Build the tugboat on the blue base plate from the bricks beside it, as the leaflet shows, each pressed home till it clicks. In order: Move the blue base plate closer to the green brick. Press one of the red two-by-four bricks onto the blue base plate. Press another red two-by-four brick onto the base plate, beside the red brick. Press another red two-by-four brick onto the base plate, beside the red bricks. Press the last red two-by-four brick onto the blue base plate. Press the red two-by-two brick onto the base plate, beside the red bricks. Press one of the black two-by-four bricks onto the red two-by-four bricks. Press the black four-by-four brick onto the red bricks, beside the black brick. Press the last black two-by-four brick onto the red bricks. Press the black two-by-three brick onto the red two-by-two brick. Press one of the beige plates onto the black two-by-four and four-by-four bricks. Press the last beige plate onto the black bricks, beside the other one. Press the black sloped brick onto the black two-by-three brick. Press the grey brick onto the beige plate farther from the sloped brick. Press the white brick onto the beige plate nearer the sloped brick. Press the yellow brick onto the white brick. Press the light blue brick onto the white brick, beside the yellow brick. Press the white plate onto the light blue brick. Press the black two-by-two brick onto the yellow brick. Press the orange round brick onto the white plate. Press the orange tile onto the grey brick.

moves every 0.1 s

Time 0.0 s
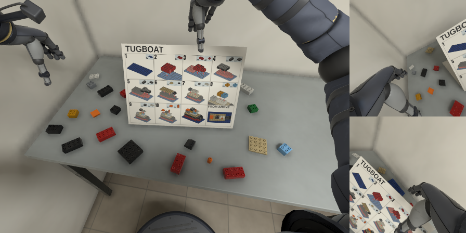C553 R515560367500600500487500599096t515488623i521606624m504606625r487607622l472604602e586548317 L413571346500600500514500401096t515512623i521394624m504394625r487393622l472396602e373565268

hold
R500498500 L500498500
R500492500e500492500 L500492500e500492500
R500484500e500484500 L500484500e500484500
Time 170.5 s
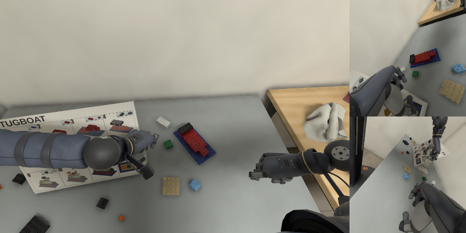C553 R572638288500600500401500514022t517521606i517572607m506543574r490540566l479539559e636537243 L475629306501600501449501414023t516479606i517427607m506457574r490460566l478461559e383569281

L479493479500518500500e472480471
L478495479500518500500
L477495479499518500500
L475495479499518501500
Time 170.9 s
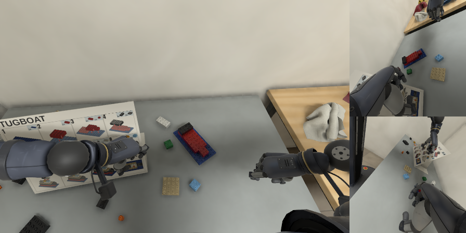C553 R572638288500600500401500514022t517521606i517572607m506543574r490540566l479539559e636537243 L465627297501600501427501432023t516479606i517427607m506457574r490460566l478461559e371560267

L474496479499519501500
L473497479499519500500
L471497479499518500500
L468498478500517501500
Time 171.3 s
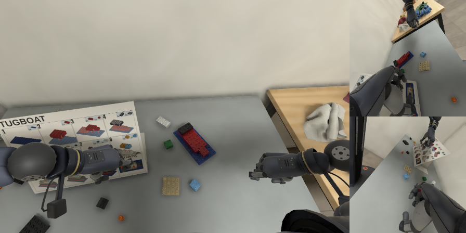C553 R572638288500600500401500514022t517521606i517572607m506543574r490540566l479539559e636537243 L452625287500600500411500455023t516479606i517427607m506457574r490460566l478461559e363551248

L466499478500517501500
L463500477499514500500
L458502476499508500500
L453504476
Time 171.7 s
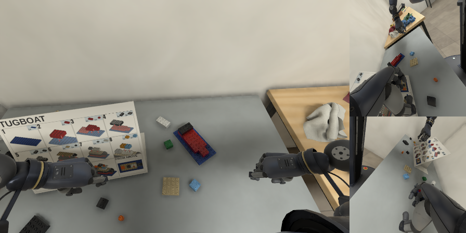C553 R572638288500600500401500514022t517521606i517572607m506543574r490540566l479539559e636537243 L435626277501600501405501469023t516479606i517427607m506457574r490460566l478461559e360552221

L451505477e510505435
L451506478
L450508479
L450510480
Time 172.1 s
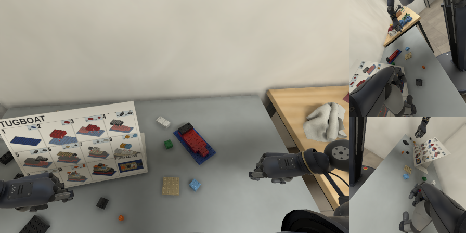C553 R572638288500600500401500514022t517521606i517572607m506543574r490540566l479539559e636537243 L414628268501600501405501469023t516479606i517427607m506457574r490460566l478461559e366554195

L451512481e513502472
L452516481e510503481
L454521481e507503488
L459525484e503502494
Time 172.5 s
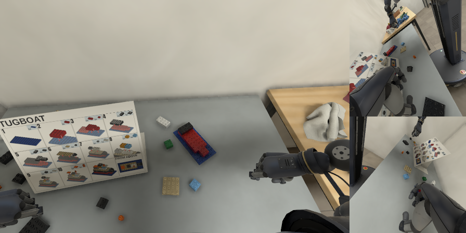C553 R572637288500600500401500514022t517521606i517572607m506543574r490540566l479539559e636537243 L394636260501600500405501469023t516479606i517427607m506457574r490460566l478461559e371555185

L466529487e499503502
L475532490
L483532493
L490529496e490496519
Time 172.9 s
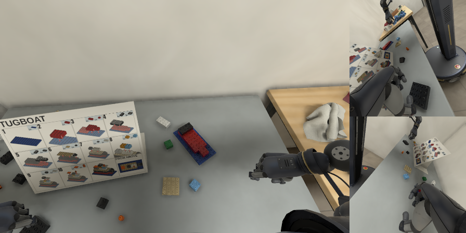C553 R572638288500600500401500514022t517521606i517572607m506543574r490540566l479539559e636537243 L384650256501600500405500470023t516479606i517427607m506457574r490460566l478461559e369556188

L495525498e489492522
L499520499e492494517
L500514500e494497514
L500508500
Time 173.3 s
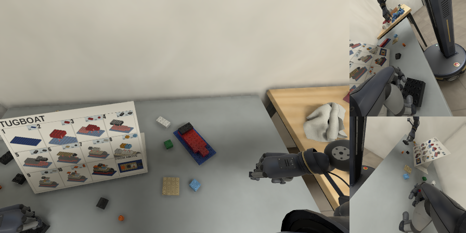C553 R572638288500600500401500514022t517521606i517572607m506543574r490540566l479539559e636537243 L383658255500600500405500470023t516479606i517427607m506457574r490460566l478461559e365554197

hold
hold
hold
hold
L501503500
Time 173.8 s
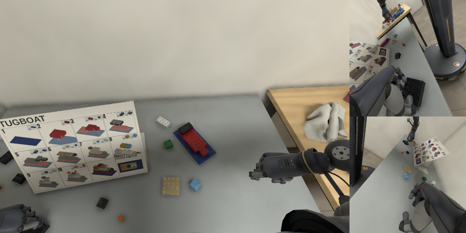C553 R572637288500600500401500514022t517521606i517572607m506543574r490540566l479539559e636537243 L383658255500600500405500470023t516479606i517427607m506457574r490460566l478461559e365554198

L502505500
L502506500e497498508
L501506500e496496511
L500505500e497497509
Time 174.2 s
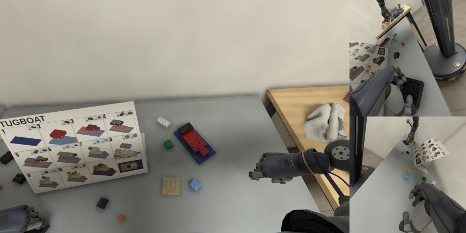C553 R572638288500600500401500514022t517521606i517572607m506543574r490540566l479539559e636537243 L384661255500600500405500470023t516479606i517427607m506457574r490460566l478461559e364553201

L500504500e498499506
hold
L499502499
hold
Li500499502
Lt501496500i500503501
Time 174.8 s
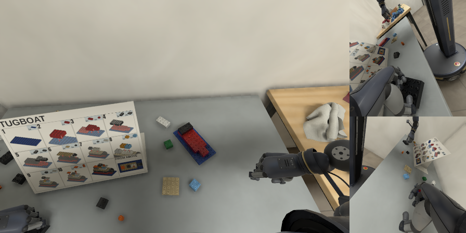C553 R572638288500600500401500514022t517521606i517572607m506543574r490540566l479539559e635537243 L383661256500600500405500470022t516479606i517427607m506457574r490460566l478461559e363553202

Lt501495500i500504501
L499503498
Li500504500
Li500505501
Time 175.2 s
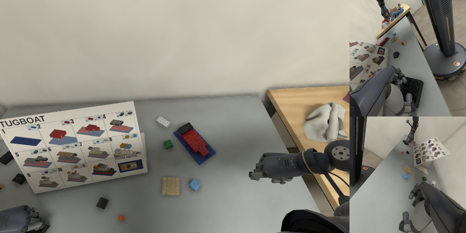C553 R572638288500600500401500514022t517521606i517572607m506543574r490540566l479539559e635537243 L383662255500600500405500470016t517475605i517431607m506457574r490460566l478461559e363553202

Lt501499501
Lt500501500i500501499
L499502499t500495498i501505497m500500498r500500498l501500499
Lt501491497i502509496m500500497r500500497l501500497
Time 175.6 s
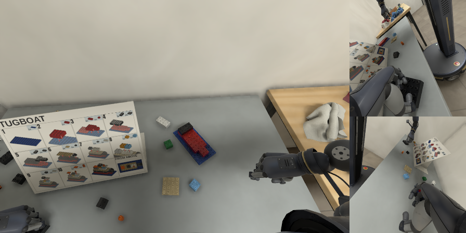C553 R572638288500600500401500514022t517521606i517572607m506543574r490540566l479539559e635537243 L383662255500600500405500470015t517475606i517432607m506457573r490460565l479461559e363553202

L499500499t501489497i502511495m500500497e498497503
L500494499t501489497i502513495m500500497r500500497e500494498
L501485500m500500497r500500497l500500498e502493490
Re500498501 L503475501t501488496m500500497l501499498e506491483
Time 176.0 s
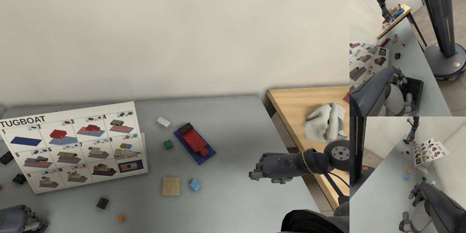C553 R572638288500600500401500514022t517521606i517572607m506543574r490540566l479539559e636537243 L384657255500600500405500470015t517475607i517433608m506457569r490460562l479461555e364551201

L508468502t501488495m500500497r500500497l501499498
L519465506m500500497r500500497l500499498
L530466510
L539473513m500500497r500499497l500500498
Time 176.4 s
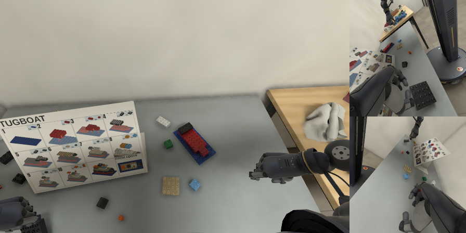C553 R572637288500600500401500514022t517521606i517572607m506543574r490540566l479539559e635537244 L394642259500600500405500470000t518465603i519443603m506457566r491460559l479460553e367546193

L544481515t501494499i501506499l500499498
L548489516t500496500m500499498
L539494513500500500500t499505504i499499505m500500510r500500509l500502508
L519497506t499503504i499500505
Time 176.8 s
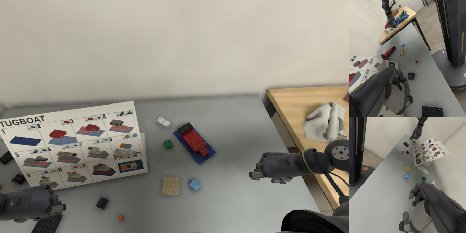C553 R572638287500600500401500514022t517521606i517572607m506543574r490540566l479539559e635537243 L411638264499600500405499470000t518463604i519446606m506457569r491460561l479461555e365546198

Lt500501503i500501503
Li500504500
L497502499500499500500t500505500i499491500
L488506497500496500500t499514500i498483500
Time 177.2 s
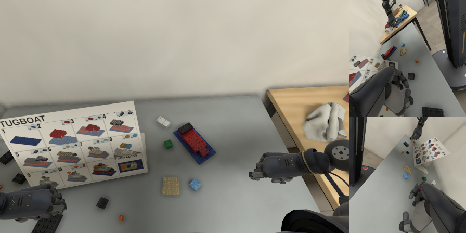C553 R572637288500600500401500514022t517521606i517572607m506543574r490540566l479539559e636537244 L410638264499600500405499468001t518466606i518443608m506457574r491460566l479461560e365546199

L479512495500492500500t499515501
L471518493500488500500t499509500i498488500
L468521492500486500500t499505500i499494500
L471523492501486500500
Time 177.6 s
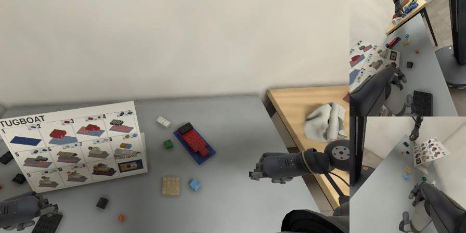C553 R572637288500600500401500514022t517521606i517572607m506543574r490540566l479539559e636537244 L398646261500600500413500451021t516478607i516427608m506457574r491460566l479461560e366545195

L477524494501487500500
L485523497500490500500
L492521499500494500500
L497516499
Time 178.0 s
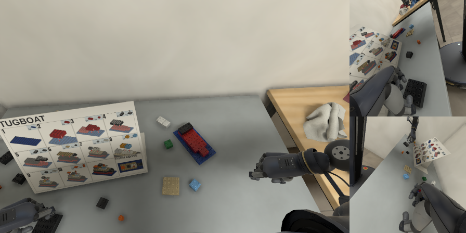C553 R572637288500600500401500514022t517521606i517572607m506543574r490540566l479539559e636537244 L392656260500600500420500440023t516479607i516427608m506457574r491460566l479461560e365548197

L499511499
L500505500
hold
hold
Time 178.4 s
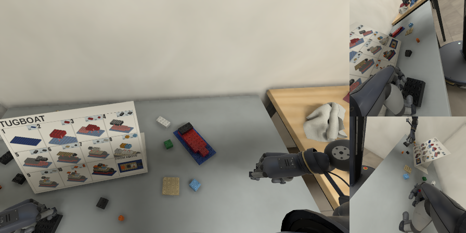C553 R572637288500600500401500514022t517521606i517572607m506543574r490540566l479539559e635537244 L392658260500600500420500441023t516479607i516427608m506457574r491460566l479461560e365549198

L502503500
L502506500
L501507500
L500506500
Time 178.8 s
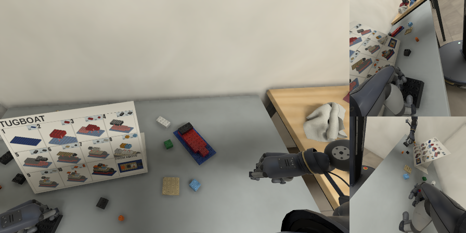C553 R572637288500600500401500514022t517521606i517572607m506543574r490540566l479539559e636537244 L393661259500600500420500441023t516479607i516427608m506457574r491460566l479461560e364550200

L500504500
L500503500
L500503500
Lt501500500
hold
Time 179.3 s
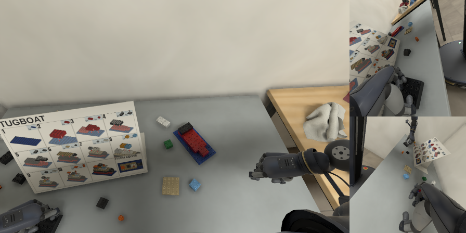C553 R572638288500600500401500514022t517521606i517572607m506543574r490540566l479539559e635537244 L393661260500600500420500441022t516479606i517428607m506457574r491460566l479461560e364551201

hold
Lt501495500i500504501
hold
hold
Lt500501500i501505500
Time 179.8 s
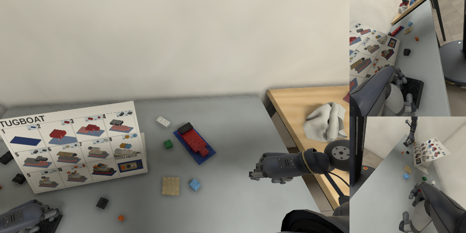C553 R572638288500600500401500514022t517521606i517572607m506543574r490540566l479539559e635537244 L392661260500600500420500441017t517476606i517432608m506457574r491460566l479461560e364551201

L500502499t500503500i501505500
Li501505500
Lt500499500i500502499l500499499
Lt500493499i501505497m500500497r499500497l501499498
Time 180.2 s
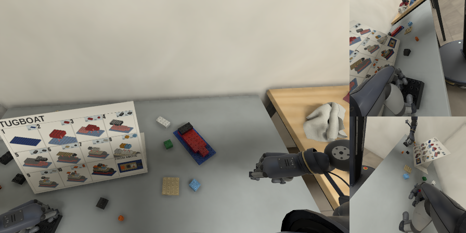C553 R572638288500600500401500514022t517521606i517572607m506543574r490540566l479539559e635537244 L393661260500600500420500441017t517477606i518435608m506457574r491460566l479461559e363551201

Lt500489497i501509495l501500497
Lt501489497i502511495m500500497l501500497
Lt501489497i502513495m500500497r500500497
Lm500500497l501500497
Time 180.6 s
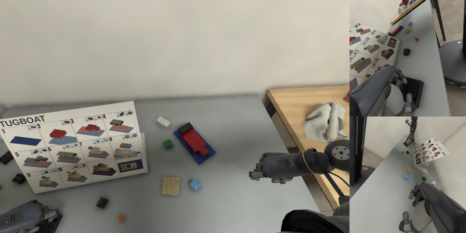C553 R572638288500600500401500514022t517521606i517572607m506543574r490540566l479539559e635537244 L392661260500600500420500441015t517475606i517433608m506456570r490460562l479461556e364550201

Li502513494m500500497r500500497
Lt501489496m500500497r500500497l500500498
Lm500500497l500500498
Lt501492497i502510496m500500497r500499497l500500498
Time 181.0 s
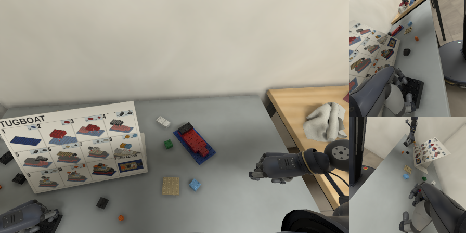C553 R572638288500600500401500514022t517521606i517572607m506543574r490540566l479539559e635537244 L392661260500600500420500441015t517475607i517433608m506456566r490460559l479461553e364550201

Lt501494498i502509497m500500497l500499498
Lt500495498i501507497r500499498
Lt500496498m500499498r500499498
Li501506498l500499499
Lt500497499i501505498m500499499r500499499
Lr499498500l500499500
Lt500495498i501508497m500500501r500499501
Lt501490496i502512495
